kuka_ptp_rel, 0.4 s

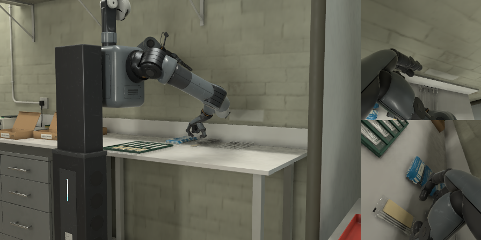R joints 50 40 -57 66 -77 50 102, 618 -39 44, 23 7 -97, 3 100 8, 21, tips 17 20 108, 26 72 109, 6 43 75, -13 40 66. L joints 57 48 -19 100 -109 77 -87, 591 22 418, 7 -86 -51, -90 -28 35, 96, tips 17 13 122, 29 -106 123, 6 -107 125, -18 -107 121. Torso joints 753. Base. Camera -1078 -1301 308, 77 63 -8, 63 -78 0

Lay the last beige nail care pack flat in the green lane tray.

R: PTP_REL {A1 2.12, A2 -2.63, A3 -1.95, A4 -5.61, A5 0.85, A6 4.12, A7 2.45}
R: GRIP(21.5)
